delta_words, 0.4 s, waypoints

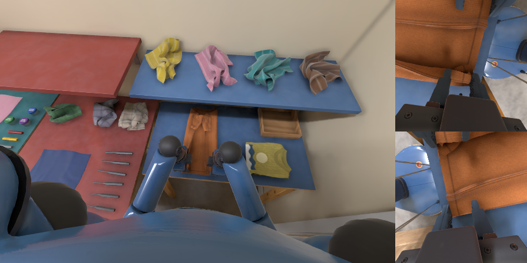R 69 723 242, -16 98 8, 10 -7 99, 38. L -52 724 257, 18 98 5, -10 7 -99, 36. Base. Camera 1561, 0 86 52, 100 0 0

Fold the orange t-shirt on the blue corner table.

R left 1 down 4 away 1 tipnear 1 tipright 1 close 3 L right 1 down 4 away 1 tipnear 1 tipleft 1 close 2 B500500500
